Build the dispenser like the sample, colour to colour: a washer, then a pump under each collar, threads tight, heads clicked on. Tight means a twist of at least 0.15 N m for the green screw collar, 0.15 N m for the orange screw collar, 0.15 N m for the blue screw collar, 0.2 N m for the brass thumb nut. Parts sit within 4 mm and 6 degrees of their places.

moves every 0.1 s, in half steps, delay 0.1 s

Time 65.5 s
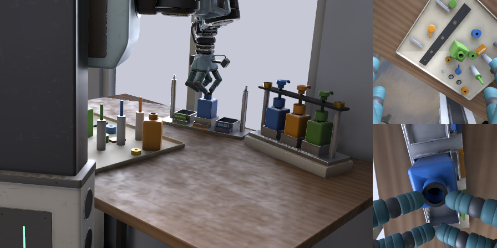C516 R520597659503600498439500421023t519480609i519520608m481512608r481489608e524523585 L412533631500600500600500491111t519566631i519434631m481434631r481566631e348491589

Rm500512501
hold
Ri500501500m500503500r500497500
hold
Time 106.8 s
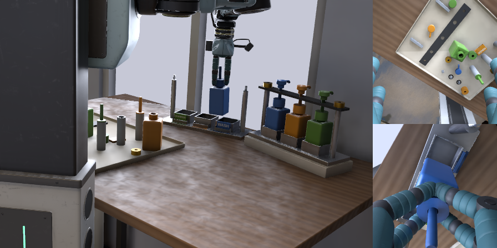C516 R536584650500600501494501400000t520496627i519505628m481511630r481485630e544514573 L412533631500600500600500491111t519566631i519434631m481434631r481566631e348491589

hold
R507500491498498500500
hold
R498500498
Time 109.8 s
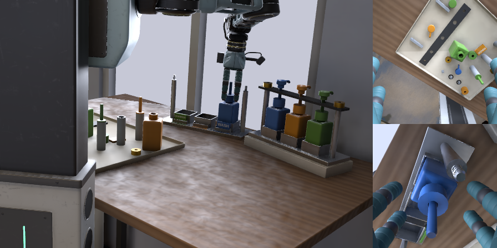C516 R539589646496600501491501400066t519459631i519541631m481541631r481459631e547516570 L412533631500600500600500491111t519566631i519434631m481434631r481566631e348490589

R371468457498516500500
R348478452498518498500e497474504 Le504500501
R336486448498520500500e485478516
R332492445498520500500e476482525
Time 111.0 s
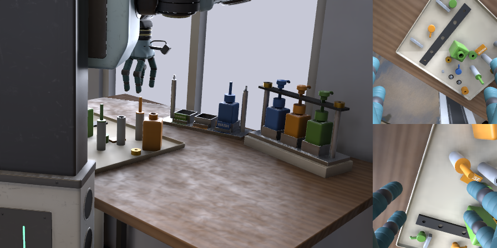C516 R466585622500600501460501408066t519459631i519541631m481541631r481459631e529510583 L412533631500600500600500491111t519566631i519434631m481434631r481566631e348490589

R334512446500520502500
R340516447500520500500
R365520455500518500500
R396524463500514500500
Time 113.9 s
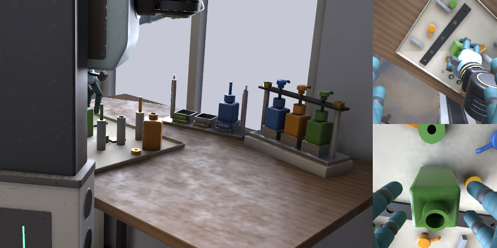C516 R433603612500600500448500415066t519459631i519541631m481541631r481459631e501521591 L411533631500600500600500491111t519566631i519434631m481434631r481566631e348491589

hold
Rt500512500i500488500m500488500r500512500
Rt500503499i500495499m500495499r500505499
Rt500508498i500487497m500487497r500513497
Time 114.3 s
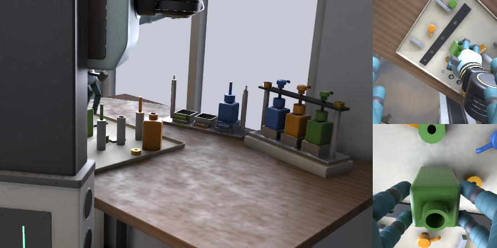C516 R433603612500600500448500415046t519469631i519531631m481531631r481469631e501521591 L411533631500600500600500491111t519566631i519434631m481434631r481566631e349491589

Rt500514496i500477494m500478494r500522494
R512492502500490500500t500516496i500475493m500475493r500525493
R527474510500474500500r500524493
R559460525500444500500
R595458541500408500500
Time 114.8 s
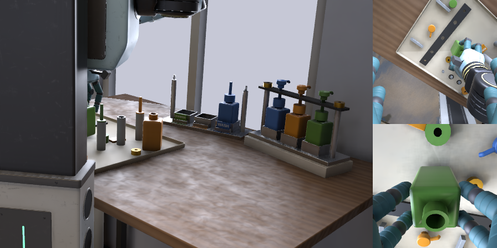C516 R436600614500600500458500409044t519470630i519531631m481531631r481470631e504519590 L411533631500600500600500491111t519566631i519434631m481434631r481566631e348491589

R625462556500378500500
R642468565500360500500
R648472566500352500500
R650476566500350500500
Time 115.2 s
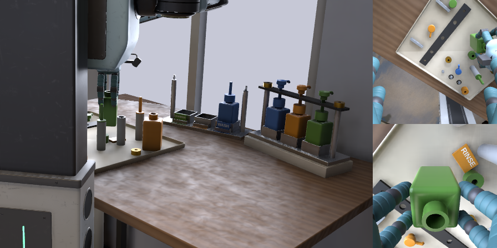C516 R456594623500600500526500403044t519470630i519531631m481531631r481470631e520515587 L412533631500600500600500491111t519566631i519434631m481434631r481566631e348491589

R649480568500350498500e574488469
R647482568500350498500e564488468
R647484568500350498500e553492472
R647486568502350500500e544498475
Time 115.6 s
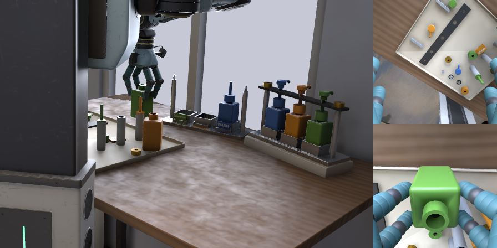C516 R480591635500600500588500453044t519470630i519531631m481530631r481470631e531513582 L412533631500600500600500491111t519566631i519434631m481434631r481566631e348491589

R647486568502350500500
R650490566502348500500
R648492566502348498500
R648496566502350498500
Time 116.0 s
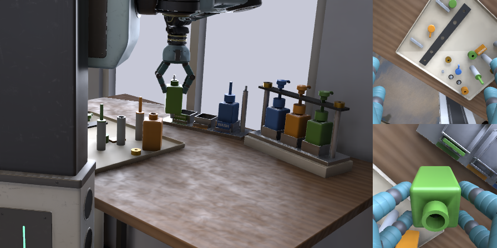C516 R503589646499600500595501532044t519470630i519531631m481530631r481470631e536515579 L412533631500600500600500491111t519566631i519434631m481434631r481566631e348490589

R632502561502364498500
R610512550502386498500
R576514532502420498500
R542512517502454498500
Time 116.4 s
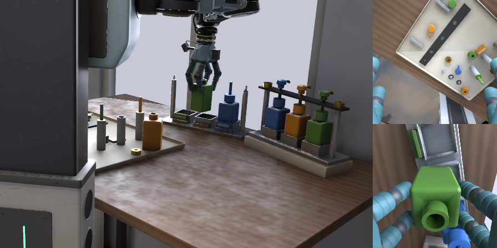C516 R522590655499600500555501583044t519470630i519531631m481530631r481470631e534518580 L412533631500600500600500491111t519566631i519434631m481434631r481566631e348490589

hold
R502502500500492498500
hold
R498500498
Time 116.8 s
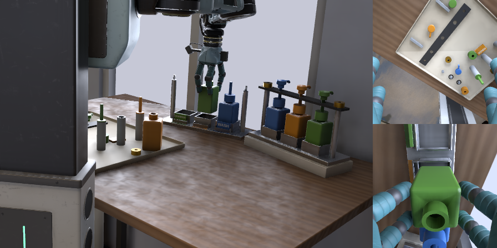C516 R524591656500600500547500588044t519470630i519531631m481530631r481470631e533519581 L412533631500600500600500491111t519566631i519434631m481434631r481566631e348490589

hold
R498502498
R499514496
R497528493
R497538493
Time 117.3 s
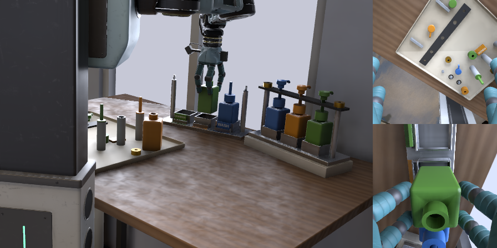C516 R524592656500600500547500588044t519470630i519531631m481530631r481470631e532520581 L412533631500600500600500491111t519566631i519434631m481434631r481566631e348490589

R499544496
R498544498
R498544498
R499530496
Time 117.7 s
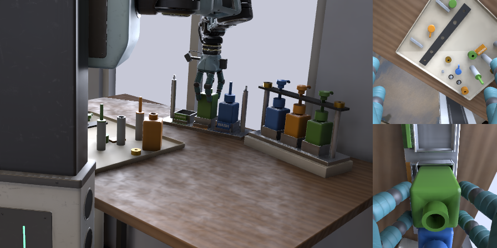C516 R524598656500600500547500588044t519470630i519531631m481530631r481470631e530523582 L412533631500600500600500491111t519566631i519434631m481434631r481566631e348490589

R499518496
hold
hold
hold
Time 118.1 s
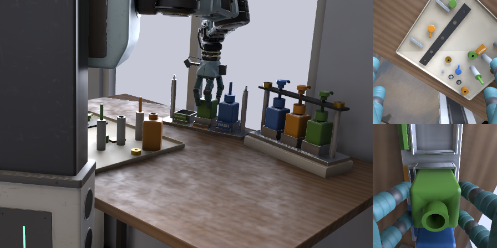C516 R524601656500600500547500588044t519470630i519531631m481530631r481470631e530524582 L412533631500600500600500491111t519566631i519434631m481434631r481566631e348490589

hold
hold
hold
R499500496
R497500495
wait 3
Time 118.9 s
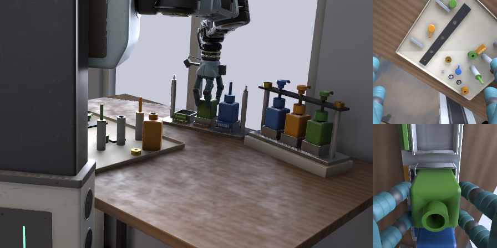C516 R524601656500600500547500588044t519470630i519531631m481530631r481470631e530524582 L412533631500600500600500491111t519566631i519434631m481434631r481566631e348490589

Rt500512498i500478495m500479495r500521495
Rt500501502i500492501m500492501r500507501
Rt500482504i500513504m500513504r500490503
Rt500469501i500531501m500529502r500473502
Rt500471499m500534498r500469499
R500502498i500522497r500476498
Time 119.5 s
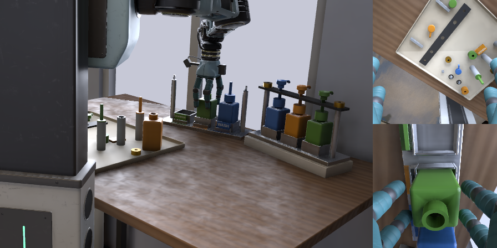C516 R524601655500600500547500588084t519448634i519548635m481547635r481455634e530524582 L412533631500600500600500491111t519566631i519434631m481434631r481566631e348490589

Rt500491498i500513497r500485497
Rr500492498
hold
R495486491500496500500t500511499i500490499m500488500r500511499
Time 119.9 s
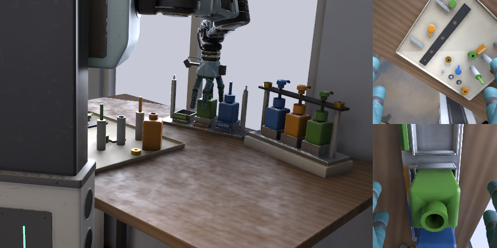C516 R524601656500600500547500588111t519435631i519565632m481565631r481435631e530524582 L412533631500600500600500491111t519566631i519434631m481434631r481566631e348490589

R486464484500492500500
R467438466500480500500t500510500i500489500m500488500r500511500
R440424442500466500500t500511500i500490500m500489500r500511500
R416422418500450500500t500512497i500489500m500489498r500512497
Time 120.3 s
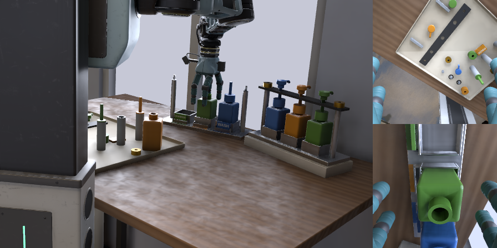C516 R521596653500600500542500591091t519446631i519554631m481553631r481447631e536519579 L412533631500600500600500491111t519566631i519434631m481434631r481566631e348490589

R398430399500440500500t500511494i500489496m500489493r500511493
R390442390500434500500t500515485i500490491m500488487r500514486e540456466
R384454387498430502500t500515484i500485484m500484483r500516484
R383466384498428502500t500512487i500485484m500486486r500513486
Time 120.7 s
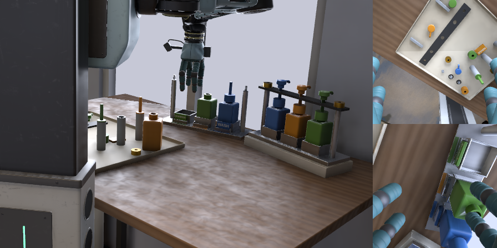C516 R506584638501600502511498599060t519465621i519541626m481538623r481463623e544512573 L412533630500600500600500491111t519566631i519434631m481434631r481566631e348491589

R381474384496426501500t500508491i500488487m500490489r500509490
R379480382498426500500t500502497i500492491m500493494r500506494
R379488382498426500500t500502497i500497496m500498497r500502497
R377494381498428500500t500502498i500498497m500497498r500502498
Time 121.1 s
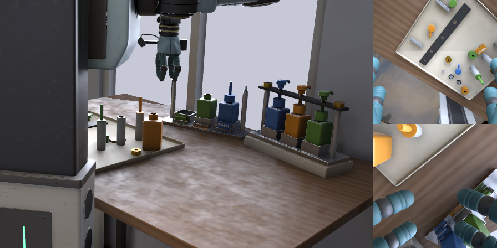C516 R487580620500600501472499596035t519474610i519526611m481525611r481475610e544510572 L412533631500600500600500491111t519566631i519434631m481434631r481566631e349491589

R377502381498428502500t500501500i500499500m500500499r500500499e456490536
R379510382498426502500t500503499i500495498m500496498r500505498e443494544
R379520384498426502500t500501500i500498499m500499500r500501500
R381532384498428500500t500504498i500496498m500495498r500505498
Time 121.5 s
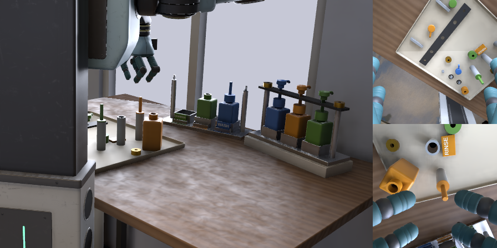C516 R468580602500600501437499578030t519477609i519523610m481523609r481477609e537509579 L412533631500600500600500491111t519566631i519434631m481434631r481566631e349490589

R382544386498430500500t500499500i500501500m500501500r500499500
R388560391498432500500
R395578396498436502500t500498501m500502501r500498501
R407600408498444502500
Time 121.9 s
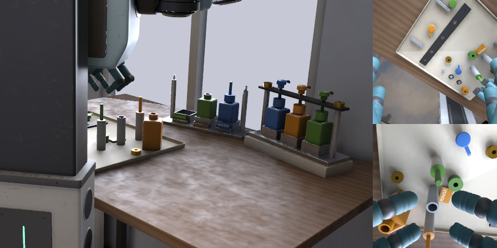C516 R450587585501600501413501549030t519477609i519523609m481523609r481477608e520513587 L412533631500600500600500491111t519566631i519434631m481434631r481566631e348490589

R425620425500454502500
R444622445500466502500
R465612464500478502500
R483584479
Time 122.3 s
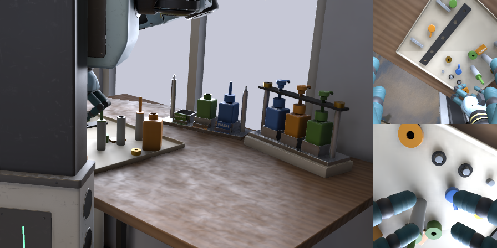C516 R438604574501600500403501526031t519476609i519524609m481524609r481477609e506524590 L411533631500600500600500491111t519566631i519434631m481434631r481566631e348490589

R494550489
R499522494502498502500
hold
hold
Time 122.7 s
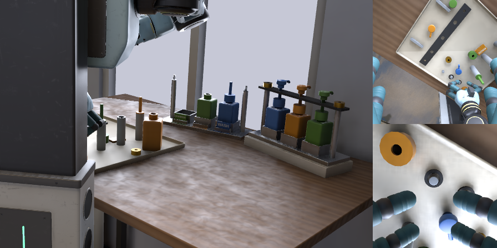C516 R436613572500600500403500522031t519476609i519524609m481524609r481477609e504527589 L412533631500600500600500491111t519566631i519434631m481434631r481566631e348490589

hold
hold
hold
R502502500
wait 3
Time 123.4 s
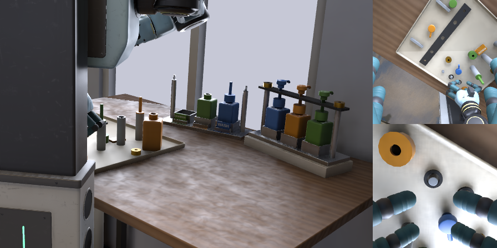C516 R436613572500600501403500522031t519476609i519524609m481524609r481477609e504527589 L412533631500600500600500491111t519566631i519434631m481434631r481566631e348490589

R504520499t500499500i500501500m500501500r500499500
R506538501
R506554499
R504556499
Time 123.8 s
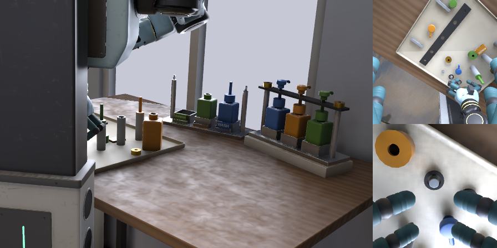C516 R437617573500600500403500522032t519475609i519524609m481524609r481476609e504530589 L411533631500600500600500491111t519566631i519434631m481434631r481566631e348490589

R502548498
R502538498
R500524498
hold
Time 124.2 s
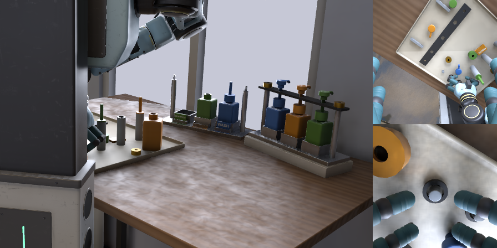C516 R437624573500600500403500522033t519475609i519524609m481524609r481476609e502533588 L411533631500600500600500491111t519566631i519434631m481434631r481566631e348490589

hold
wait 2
Rt500505500i500495500m500495500r500505500
hold
R501502496t500505500i500495500m500495500r500505500
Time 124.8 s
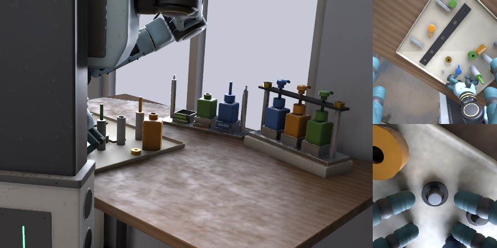C516 R437624573500600501403500522028t519478609i519522609m481522609r481478609e502533588 L412533631500600500600500491111t519566631i519434631m481434631r481566631e348490589

Rt500505500i500495500m500495500r500505500
Rt500505500i500495500m500495500r500505500
Rt500505500i500495500m500495500r500505500
Rt499500500i500499500m500495500r500505500
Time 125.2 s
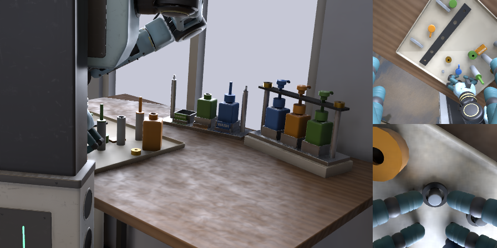C516 R437624572500600501403500522017t519484609i519517609m481517609r481484609e502533588 L412533631500600500600500491111t519566631i519434631m481434631r481566631e348490589

Rt500499500i500501500m500495500r500505500
Rm500495500r500505500
Rm500495500r500505500
Rm500495500r500505500
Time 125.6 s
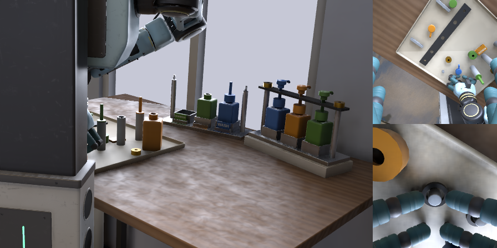C516 R437624572500600500403500522017t519483609i519517609m481511609r481489609e502533588 L411533631500600500600500491111t519566631i519434631m481434631r481566631e348490589

Rm500495500r500505500
Rt500501500i500499500m500499500r500501500
Rt500502498i500497498m500499498r500501498
Rt500503498i500495497m500498497r500502497
Ri500496498
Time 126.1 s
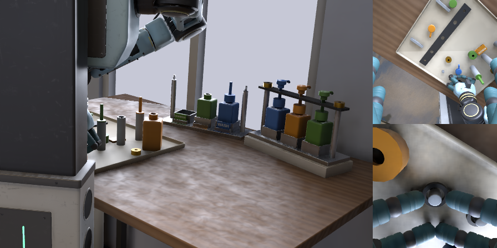C516 R437624572500600500403500522016t519484608i519516608m481507609r481493608e502533588 L411533631500600500600500491111t519566631i519434631m481434631r481566631e348490589

R502498498i500497499m500497498r500503498
R502488498t500502500i500497499
R502474498r500502499
R500460498r500502499
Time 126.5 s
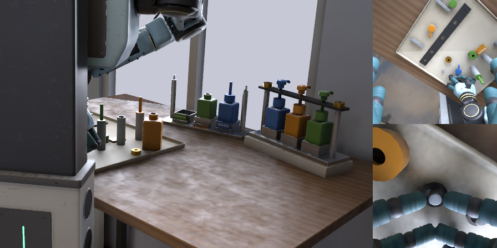C516 R437623572500600500403500522013t519485608i519515608m481506608r481494607e503532588 L411533631500600500600500491111t519566631i519434631m481434631r481566631e348490589

R502436500
R506402503498504500500r500503499
R520374515500510500500t500502499
R539358533500522500500
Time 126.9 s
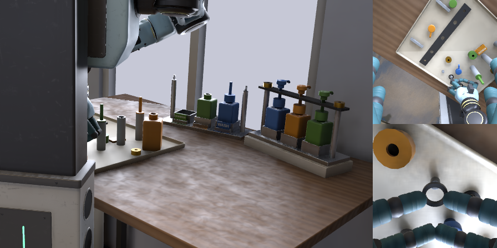C516 R437612573500600500403500523013t519485609i519515608m481506608r481494608e506525589 L411533631500600500600500491111t519566631i519434631m481434631r481566631e348490589

R565364553500536500500
R586378572498548500500
R604400587498558500500
R614422599498566500500
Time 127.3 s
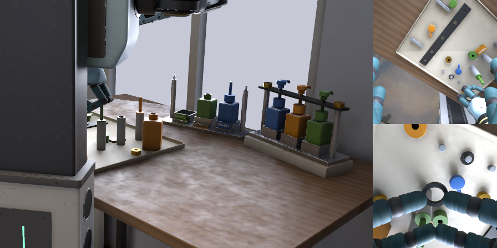C516 R447591582499600500409499541013t519485608i519515608m481507608r481494608e523512586 L411533631500600500600500491111t519566631i519434631m481434631r481566631e348490589

R623442604500572498500
R629458609500574498500
R632470612500576498500
R634480614500576498500
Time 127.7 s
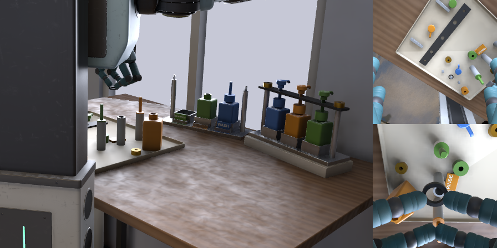C516 R466581598499600500431500572013t519485608i519515608m481507608r481494608e539508577 L412533631500600500600500491111t519566631i519434631m481434631r481566631e348490589

R634488614500576498500
R634496614500578498500
R634504614500578498500
R636510617502578498500
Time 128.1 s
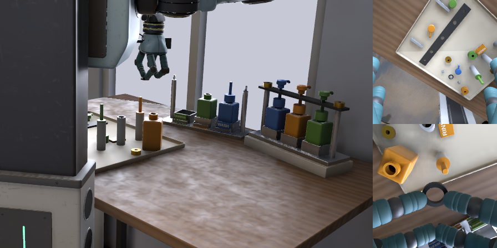C516 R486579617499600499466501594013t519485608i519515608m481507608r481494608e546509571 L412533631500600500600500491111t519566631i519434631m481434631r481566631e348490589

R636516617502576498500
R636520615502576498500
R634526612502576498500
R632532612502576498500
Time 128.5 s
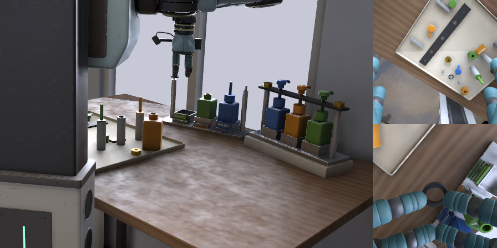C516 R507581635499600499506501600013t519485608i519515608m481507608r481494608e546512571 L412533631500600500600500491111t519566631i519434631m481434631r481566631e348490589

R618538600502568498500
R596540582502556498500
R566534555503540496500
R538522530
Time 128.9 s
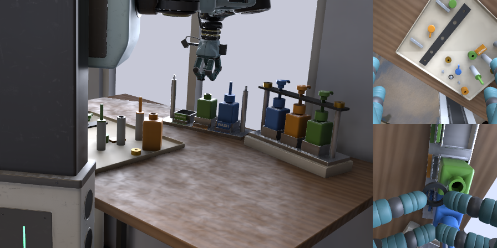C516 R526587652499600499543502590013t519485608i519515608m481507608r481494608e538517578 L412533631500600500600500491111t519566631i519434631m481434631r481566631e348490589

R517512511
hold
hold
hold
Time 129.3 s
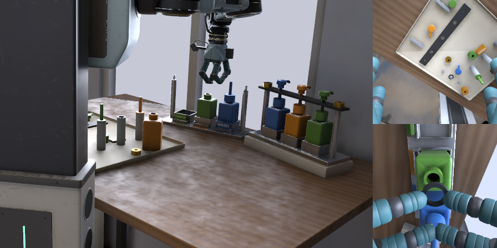C516 R528588654500600500547500588013t519485608i519515608m481507608r481494608e537518579 L412533631500600500600500491111t519566631i519434631m481434631r481566631e348490589

R499516496
R497532495
R497542495
R497544495
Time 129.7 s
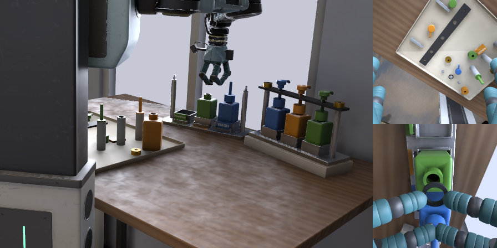C516 R528591654500600500547500588013t519485608i519515608m481507608r481494608e536519579 L412533631500600500600500491111t519566631i519434631m481434631r481566631e348490589

R498536498
R498528498
R498518498
hold
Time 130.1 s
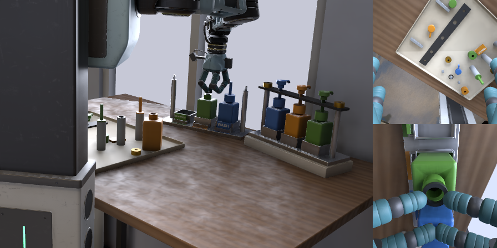C516 R528596654500600500547500588013t519485608i519515608m481507608r481494608e535522580 L412533631500600500600500491111t519566631i519434631m481434631r481566631e348490589

hold
hold
hold
R499502496
hold
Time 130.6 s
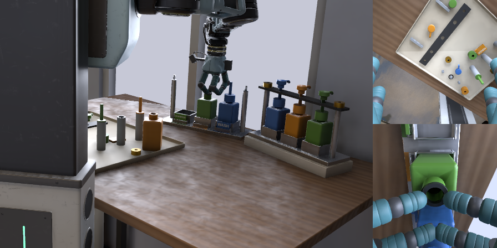C516 R528597654500600500547500588013t519486608i519515608m481507608r481494608e535522580 L412533631500600500600500491111t519566631i519434631m481434631r481566631e348490589

hold
R499502496
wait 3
Rt500501499i500498499m500498499r500501499
Rt500501500i500501500m500499500r500499500
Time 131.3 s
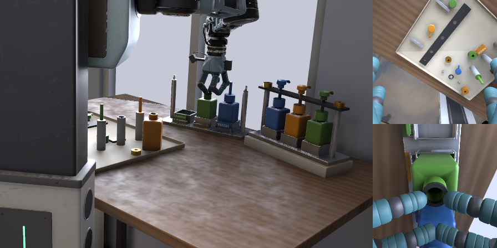C516 R528597653500600500547500588013t519486608i519515608m481507608r481494608e535522579 L412533631500600500600500491111t519566631i519434631m481434631r481566631e348490589

Rt500498500i500502500m500502500r500498500
Rt500495500i500505500m500505500r500496500
Rt500489501i500510501m500516500r500485500
Ri500509502m500515501r500484501
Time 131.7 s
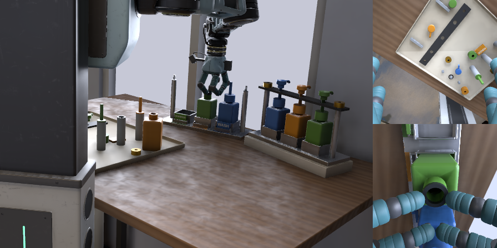C516 R528597653500600500547500588023t519480609i519520608m481512608r481489608e535522579 L412533631500600500600500491111t519566631i519434631m481434631r481566631e348490589

Rt500495501i500505501m500512501
Rt500499500
hold
hold
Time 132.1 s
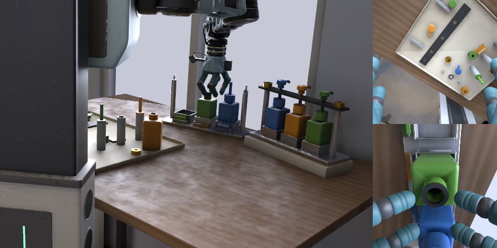C516 R528597653500600500547500588032t519476609i519525610m481524609r481476609e535522579 L412533631500600500600500491111t519566631i519434631m481434631r481566631e348490589

R493490493500502500500
R482470483500508500500e515472492
R460456461500520500500
R426454430500536500500
R398462403500548500500
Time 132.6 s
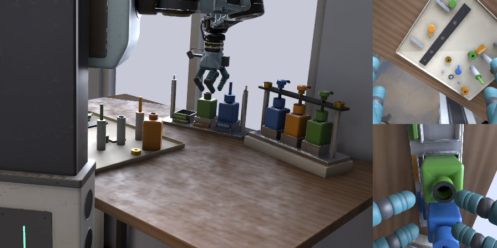C516 R523592649500600500554499584032t519476609i519525610m481524609r481476609e540517576 L412533631500600500600500491111t519566631i519434631m481434631r481566631e348490589

R380472386500556502500
R373478381500560502500
R371482379498562502500
R369484380498562502500
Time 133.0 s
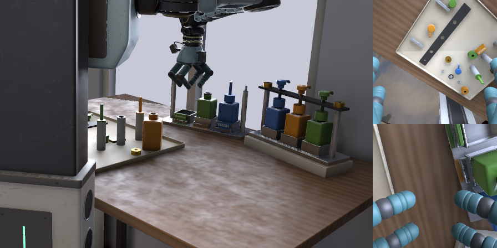C516 R504588631501600501578499563032t519476609i519525610m481524609r481476609e547512571 L412533630500600500600500491111t519566631i519434631m481434631r481566631e348490589

R369486378498562502500
R369488378498562502500e483484516
R369490378498562502500
R369492378498564502500
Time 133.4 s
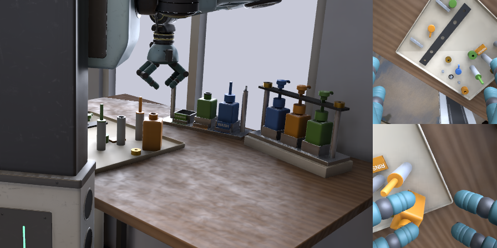C516 R484585613501600501594499534032t519476609i519525610m481524609r481476609e545510572 L412533631500600500600500491111t519566631i519434631m481434631r481566631e348490589

R369494378498564502500
R369498380500562502500
R369502380500562502500
R382508390500556502500
